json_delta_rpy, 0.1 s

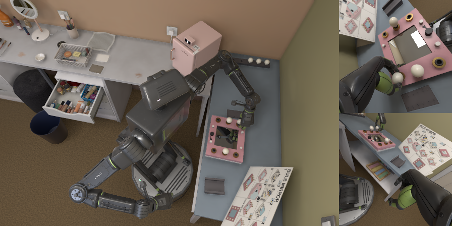R 236 -243 119, -18 20 -96, 65 76 3, 26, tips 15 18 124, 15 75 126, 6 43 74, -10 40 66, -21 39 59. L 323 414 87, -21 30 -93, -54 76 37, 28, tips 15 -25 124, 24 -68 125, 6 -68 125, -10 -41 57, -22 -41 52. Base. Camera 406 -414 1441, -31 38 -87, 78 62 0

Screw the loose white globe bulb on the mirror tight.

{"right": {"grip": 0.27}, "left": {"position": {"x": -0.9, "y": -0.1, "z": -0.1}, "rotation": {"roll": -0.1, "pitch": 0.2, "yaw": -11.1}, "grip": 0.15}}
